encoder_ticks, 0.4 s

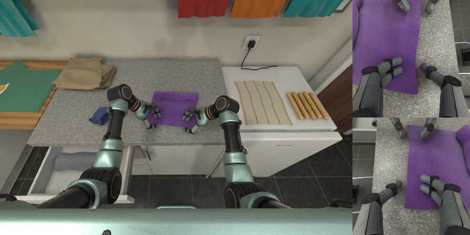R joints 14 -7 87 31 -90 5, 525 -47 175, 14 62 -77, 99 -6 13, 38, tips 0 -28 146, 12 27 147, -12 27 146. L joints 21 -4 81 26 -97 0, 544 98 175, 6 -49 -87, -99 7 -12, 37, tips 0 28 145, 12 -27 146, -12 -26 147. Torso joints 840. Base. Head 0 56. Camera 125 0 829, 56 0 -83, 0 -100 0
2202,1966,3040,2400,1026,2103,38,0,-28,146,12,27,147,-12,27,146,2286,2008,2975,2348,948,2044,37,0,28,145,12,-27,146,-12,-26,147,840,0,0,2048,2048,2687

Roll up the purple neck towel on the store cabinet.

2202,1966,3024,2398,1042,2093,37,0,-27,145,12,28,147,-12,27,146,2286,2009,2957,2348,963,2037,38,0,28,145,12,-27,147,-12,-27,147,840,0,0,2048,2048,2687
